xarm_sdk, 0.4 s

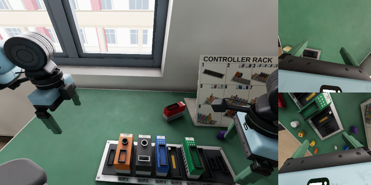R 463 -126 117, 0 0 -100, 100 8 0, 110. L 365 359 143, 1 -1 -100, 93 36 0, 110. Base. Camera 220 36 434, 73 34 -60, 42 -91 0
right.set_servo_cartesian([463.2, -126.4, 116.6, -179.8, -0.3, 94.4])
right.set_gripper_position(850)
left.set_servo_cartesian([365.4, 358.9, 142.9, 179.7, 0.6, 110.9])
left.set_gripper_position(846)
base.move(0.0, 0.0, 0.0)

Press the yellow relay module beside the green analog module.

right.set_servo_cartesian([478.6, -217.4, 122.4, -179.5, -0.3, 76.9])
left.set_servo_cartesian([365.4, 359.1, 142.9, 179.7, 0.6, 111.0])
base.move(-0.1, 0.0, 0.0)
